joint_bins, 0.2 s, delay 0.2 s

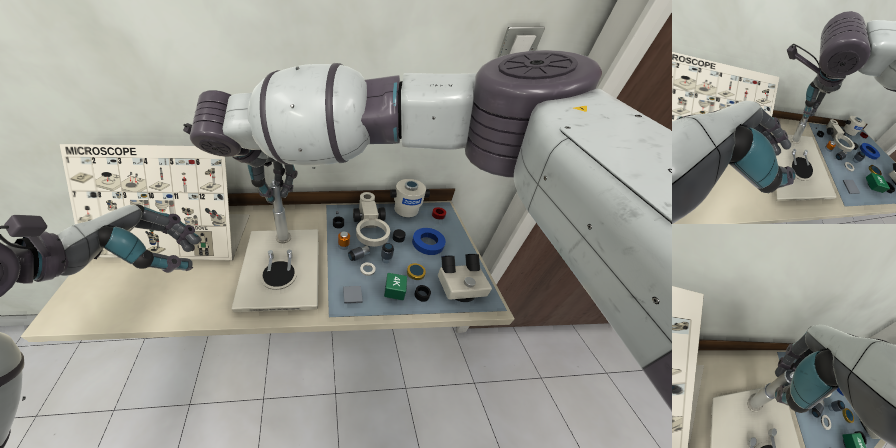R joints 123 8 -100 83 60 -94 114, 818 117 923, 1 1 -100, 79 -61 0, 14, tips 20 40 153, 34 75 155, 8 74 154. L joints 33 33 15 133 61 -81 48, 594 253 960, 11 -70 -70, -99 -15 0, 32, tips 21 -32 153, 33 -84 155, 9 -84 154. Torso joints 395. Base. Head -3 43. Camera 232 -4 1351, 73 -4 -68, -5 -100 0

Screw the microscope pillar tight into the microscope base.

128 127 128 127 128 128 128 1 128 128 128 128 128 128 128 128 128 128 128 129 127 129 128 127 69 128 128 128 128 128 128 128 128 128 128 128 128 128 128 128
